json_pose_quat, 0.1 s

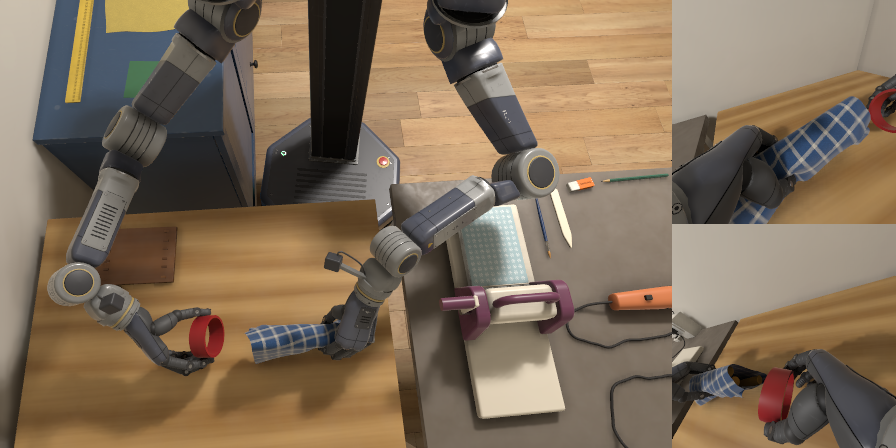R 640 -204 84, -28 81 -52, 95 14 -29, 69, tips 14 5 124, 21 89 126, 4 88 125, -13 83 122, -28 85 109. L 614 16 50, 7 -49 -87, -100 -5 -5, 12, tips 17 -34 122, 20 -63 123, 4 -60 123, -13 -60 121, -27 -62 109. Base. Camera 714 11 939, -35 1 -94, -8 100 4
{"right": {"position": [0.640, -0.204, 0.084], "rotation": [0.443, -0.622, -0.610, -0.211], "gripper": 0.069, "thumb": [0.014, 0.005, 0.124], "index": [0.021, 0.089, 0.126], "middle": [0.004, 0.088, 0.125], "ring": [-0.013, 0.083, 0.122], "little": [-0.028, 0.085, 0.109]}, "left": {"position": [0.614, 0.016, 0.050], "rotation": [0.157, 0.697, -0.670, 0.203], "gripper": 0.012, "thumb": [0.017, -0.034, 0.122], "index": [0.020, -0.063, 0.123], "middle": [0.004, -0.060, 0.123], "ring": [-0.013, -0.060, 0.121], "little": [-0.027, -0.062, 0.109]}, "base": [0.000, 0.000, 0.000]}

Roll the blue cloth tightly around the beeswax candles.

{"right": {"position": [0.640, -0.205, 0.084], "gripper": 0.053, "thumb": [0.015, 0.024, 0.123], "index": [0.020, 0.077, 0.126], "middle": [0.004, 0.081, 0.124]}, "left": {"position": [0.614, 0.017, 0.048], "rotation": [0.120, 0.715, -0.672, 0.153], "gripper": 0.000, "thumb": [0.019, -0.059, 0.112], "index": [0.020, -0.051, 0.120], "middle": [0.004, -0.057, 0.122], "ring": [-0.013, -0.061, 0.121], "little": [-0.027, -0.061, 0.108]}}
